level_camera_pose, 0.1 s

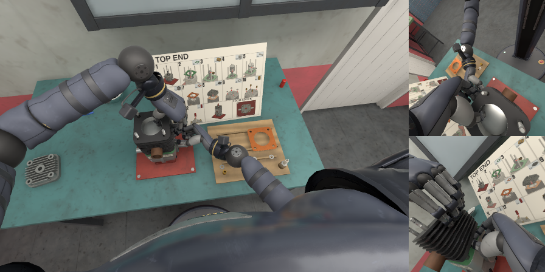R -102 608 297, -96 23 -13, -13 1 99, 0, tips 14 40 123, 16 58 125, 7 44 71, -10 41 62, -21 40 57. L -116 516 295, -34 94 5, -92 -34 18, 30, tips 15 -25 125, 21 -70 126, 4 -70 126, -12 -70 122, -28 -71 109. Base. Head -16 63. Camera 732, 0 89 45, 100 0 0
R475652324404523487487501599000t500500500i500500500m500500500r500500500l500500500 L471629324466594505408466518030t500500500i500500500m500500500r500500500l500500500 B500500500 E500500

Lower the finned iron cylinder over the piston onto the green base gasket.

R477652324404523487487500599000t502503499i501493498m500500498r499500499 L471629324466594505408465518027i500506499
